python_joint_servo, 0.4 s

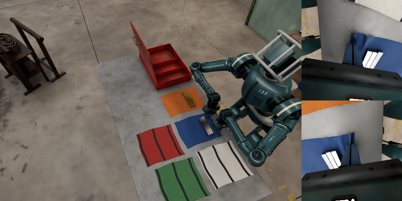R joints 67 35 -85 125 69 -94 -1, 317 -93 13, 0 -1 -100, -100 0 0, 2. L joints 69 26 -88 120 70 -93 3, 318 46 13, 0 -1 -100, 100 -1 0, 2. Torso joints 338. Base. Camera 987 610 1319, -19 -59 -78, -94 34 -3
right.servo_j([1.162, 0.611, -1.491, 2.188, 1.211, -1.642, -0.019])
right.gripper.move(0.002)
left.servo_j([1.203, 0.455, -1.534, 2.101, 1.225, -1.622, 0.046])
left.gripper.move(0.002)
torso.move(0.338)
base.move(0.000, 0.000, 0.000)

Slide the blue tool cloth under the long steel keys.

right.servo_j([1.161, 0.613, -1.492, 2.178, 1.209, -1.638, -0.030])
right.gripper.move(0.003)
left.servo_j([1.203, 0.453, -1.535, 2.089, 1.224, -1.618, 0.037])
